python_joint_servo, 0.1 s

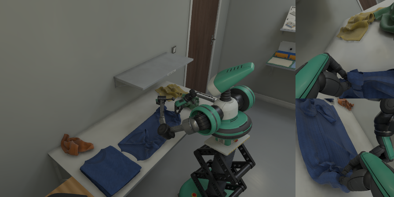R joints 44 31 -44 114 51 -72 -4, 470 -2 74, 8 6 -100, 51 86 9, 0, tips 16 43 124, 17 60 125, 7 45 63, -10 43 56, -22 42 51. L joints 56 26 -45 88 47 -61 6, 624 52 76, 11 -10 -99, -81 56 -15, 0, tips 15 -36 125, 17 -51 125, 6 -45 63, -10 -43 56, -22 -42 51. Torso joints 228. Base. Camera -568 1123 1170, 68 -51 -53, -62 -79 -2
right.servo_j([0.773, 0.533, -0.776, 1.986, 0.890, -1.249, -0.070])
right.gripper.move(0.000)
right.move_thumb(0.016, 0.043, 0.124)
right.move_index(0.017, 0.060, 0.125)
right.move_middle(0.007, 0.045, 0.063)
right.move_ring(-0.010, 0.043, 0.056)
right.move_little(-0.022, 0.042, 0.051)
left.servo_j([0.974, 0.458, -0.786, 1.530, 0.813, -1.065, 0.106])
left.gripper.move(0.000)
left.move_thumb(0.015, -0.036, 0.125)
left.move_index(0.017, -0.051, 0.125)
left.move_middle(0.006, -0.045, 0.063)
left.move_ring(-0.010, -0.043, 0.056)
left.move_little(-0.022, -0.042, 0.051)
torso.move(0.228)
base.move(0.000, 0.000, 0.000)

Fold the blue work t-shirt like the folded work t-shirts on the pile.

right.servo_j([0.800, 0.489, -0.795, 2.047, 0.847, -1.286, -0.006])
right.gripper.move(0.001)
right.move_thumb(0.017, 0.064, 0.115)
right.move_index(0.019, 0.040, 0.117)
right.move_little(-0.021, 0.042, 0.051)
left.servo_j([0.928, 0.569, -0.718, 1.649, 0.923, -1.045, 0.030])
left.move_thumb(0.017, -0.058, 0.116)
left.move_index(0.020, -0.030, 0.115)
left.move_middle(0.006, -0.044, 0.063)
left.move_ring(-0.011, -0.043, 0.056)
